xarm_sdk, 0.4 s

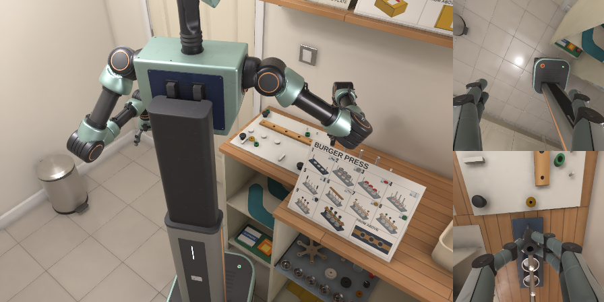R 389 -495 150, 3 -1 -100, 89 -45 3, 9, tips 0 -14 145, 12 13 146, -12 12 146. L 215 282 127, 0 0 -100, 0 -100 0, 126, tips 0 75 145, 12 -74 147, -12 -74 147. Base. Camera -951 -347 1203, 73 18 -66, 22 -98 -3
right.set_servo_cartesian([388.6, -494.6, 149.6, 178.3, 0.0, 63.5])
right.set_gripper_position(63)
right.move_thumb(0.0, -13.9, 144.8)
right.move_index(11.5, 12.7, 146.1)
right.move_middle(-11.5, 12.3, 146.2)
left.set_servo_cartesian([214.6, 282.0, 126.8, 180.0, -0.1, 0.0])
left.set_gripper_position(850)
left.move_thumb(0.0, 75.1, 145.4)
left.move_index(11.5, -74.1, 146.5)
left.move_middle(-11.5, -74.1, 146.5)
base.move(0.0, 0.0, 0.0)

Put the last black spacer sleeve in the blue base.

right.set_servo_cartesian([387.9, -495.4, 106.8, 178.2, 0.0, 63.5])
right.set_gripper_position(0)
right.move_thumb(0.0, -6.4, 141.8)
right.move_index(11.5, 7.0, 144.2)
right.move_middle(-11.5, 6.4, 144.2)
left.set_servo_cartesian([214.7, 282.1, 126.8, 180.0, -0.1, -0.1])
